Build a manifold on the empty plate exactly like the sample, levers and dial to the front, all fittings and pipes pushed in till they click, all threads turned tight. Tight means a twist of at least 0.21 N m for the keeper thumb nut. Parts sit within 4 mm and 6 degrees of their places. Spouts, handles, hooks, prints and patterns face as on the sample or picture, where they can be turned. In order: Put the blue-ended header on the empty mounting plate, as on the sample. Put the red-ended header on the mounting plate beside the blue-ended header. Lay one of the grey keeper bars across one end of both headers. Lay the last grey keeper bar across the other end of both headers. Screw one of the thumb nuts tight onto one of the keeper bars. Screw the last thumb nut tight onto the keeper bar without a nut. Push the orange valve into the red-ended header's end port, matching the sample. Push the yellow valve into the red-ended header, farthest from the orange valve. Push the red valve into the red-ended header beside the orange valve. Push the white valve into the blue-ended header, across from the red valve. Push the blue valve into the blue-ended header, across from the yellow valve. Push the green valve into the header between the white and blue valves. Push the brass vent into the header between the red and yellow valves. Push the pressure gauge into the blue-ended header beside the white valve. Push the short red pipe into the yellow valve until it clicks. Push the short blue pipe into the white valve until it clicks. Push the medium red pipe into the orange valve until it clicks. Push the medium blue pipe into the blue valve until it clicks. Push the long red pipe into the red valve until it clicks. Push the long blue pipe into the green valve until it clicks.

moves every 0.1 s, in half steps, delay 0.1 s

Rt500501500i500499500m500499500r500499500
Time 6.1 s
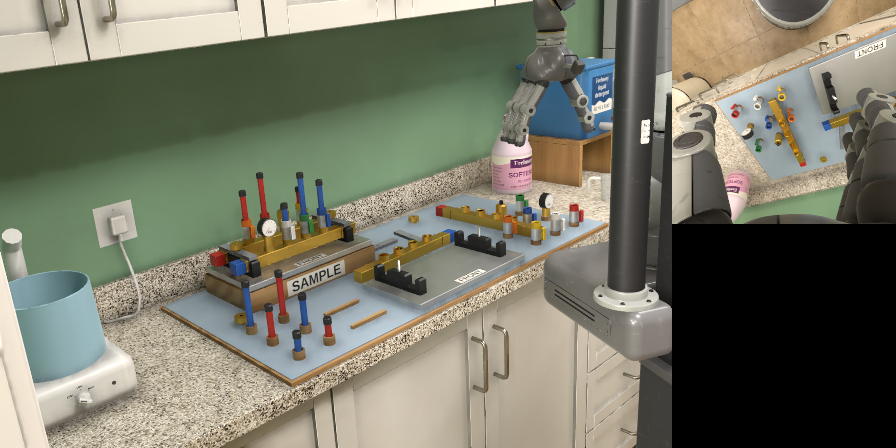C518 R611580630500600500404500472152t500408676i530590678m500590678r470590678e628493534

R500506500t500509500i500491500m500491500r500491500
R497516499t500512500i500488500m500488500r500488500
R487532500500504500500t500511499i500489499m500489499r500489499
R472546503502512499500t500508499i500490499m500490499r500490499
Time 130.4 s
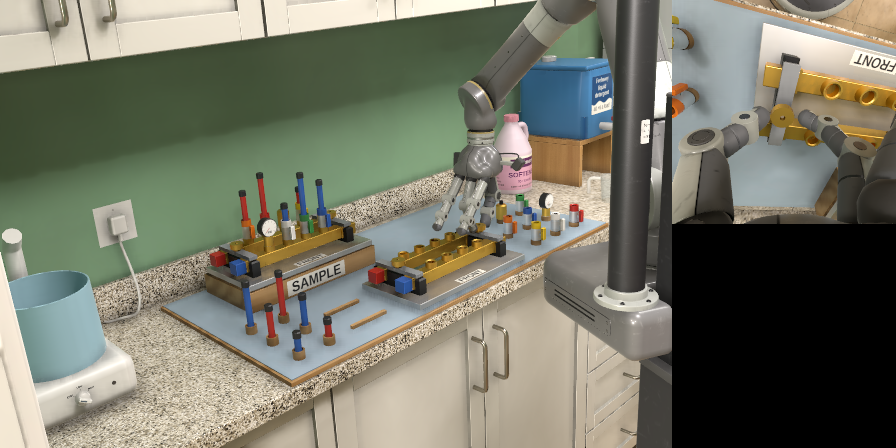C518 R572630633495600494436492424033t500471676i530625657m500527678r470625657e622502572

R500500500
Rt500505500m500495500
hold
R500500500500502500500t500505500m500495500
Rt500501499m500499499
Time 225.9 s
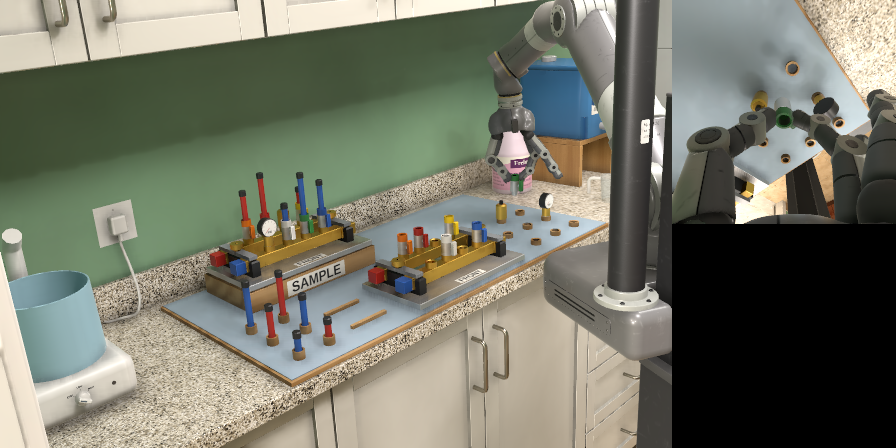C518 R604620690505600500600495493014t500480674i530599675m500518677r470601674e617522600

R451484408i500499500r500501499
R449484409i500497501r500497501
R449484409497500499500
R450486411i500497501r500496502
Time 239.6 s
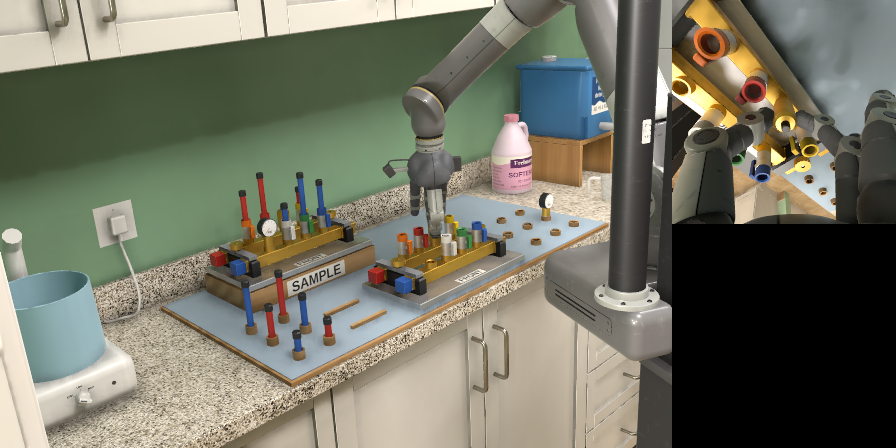C518 R545627623501600507498493600020t500478674i530603673m500522677r470595676e608502567

hold
hold
R502516499501500497500
R502508499504500498500
R502500499504500500500
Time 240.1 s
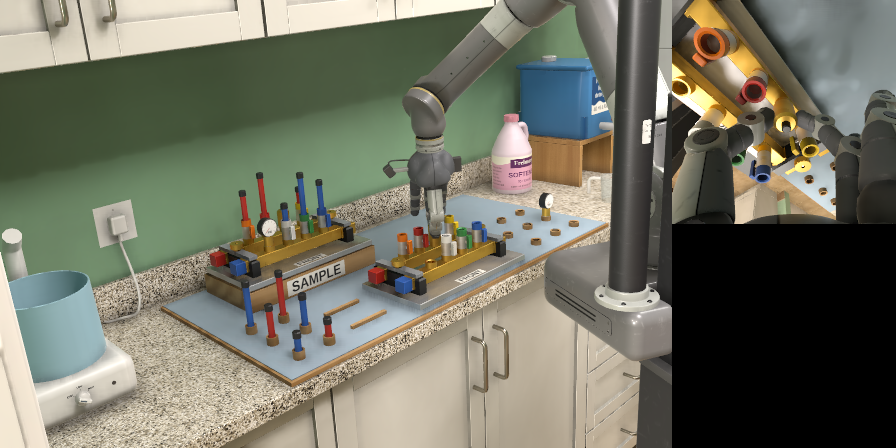C518 R545627622501600508498492600020t500479674i530603673m500522677r470595676e608502566

R500494500504500500500
R500492500
hold
hold
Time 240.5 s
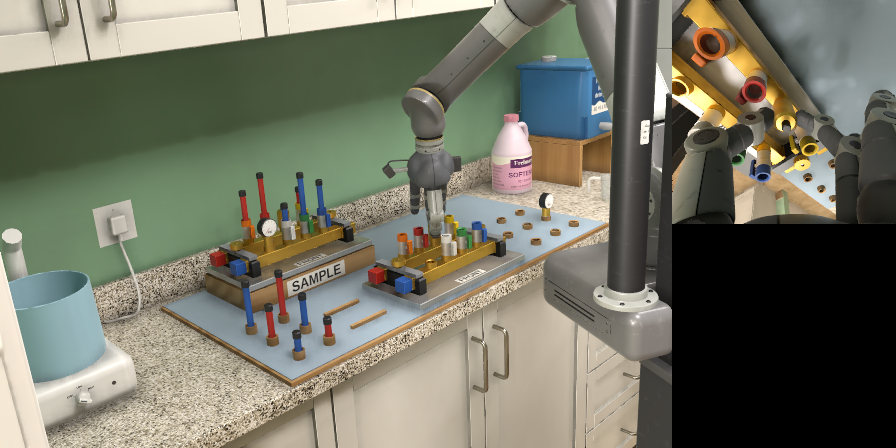C518 R545626622502599510498490599020t500478674i530603673m500522677r470595676e608502565

Rt500515494i500503499m500475490
Rt500501500i500501500m500499500
Rt500499500m500501500
Rt500498500i500499501m500502500
Rt500497499m500503499
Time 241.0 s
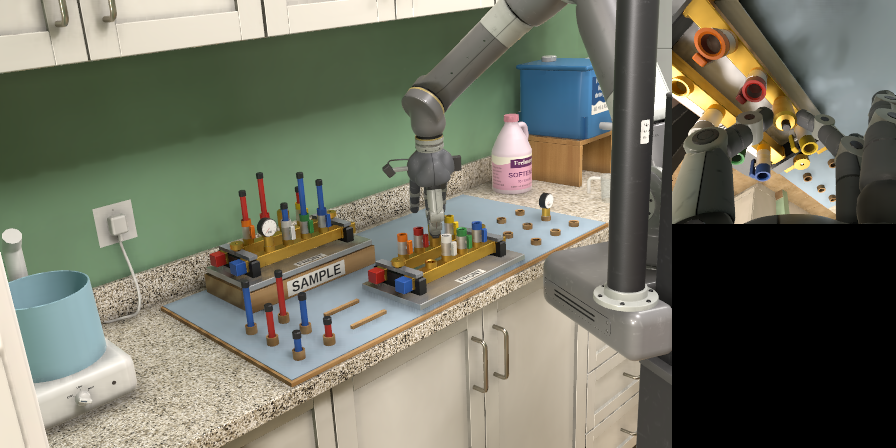C518 R545626622502599510498490599023t500477675i530605672m500523678r470595676e608502565

Ri500501499r500502499
Rt500497500i500503498r500504498
Ri500509494m500502500r500512494
R502494499t500497501i500514491r500519489
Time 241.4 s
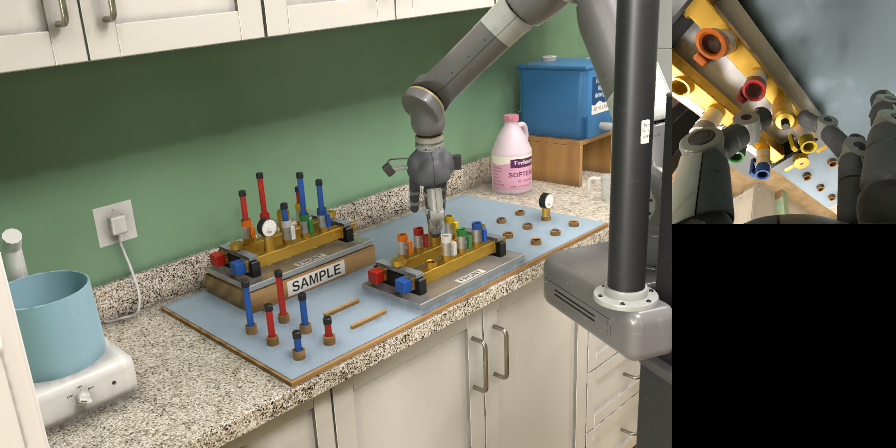C518 R545626623502599511498489599030t500473674i530604673m500526677r470596675e608501564

R500482500t500497501r500519488
R503460501i500509493m500501501r500516489
R507436505500498500500i500506495r500511492
R526438520500494500500r500507495
